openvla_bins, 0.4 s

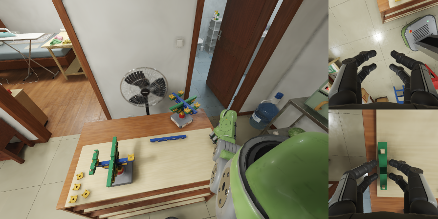R 381 221 955, 0 71 70, -97 16 -17, 26, tips 18 -21 147, 18 21 147, -18 21 147, -18 -21 147. L -577 471 430, 0 71 70, 99 10 -10, 31, tips 18 24 146, 18 -23 146, -18 -24 147, -18 24 146. Base. Head -25 45. Camera 1683, 0 -71 -70

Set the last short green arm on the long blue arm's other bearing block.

128 128 128 128 128 128 30 128 133 128 128 123 128 128 123 128 128 133 128 128 128 128 128 128 128 64 128 128 128 128 128 128 128 128 128 128 128 128 128 128 128 128 128
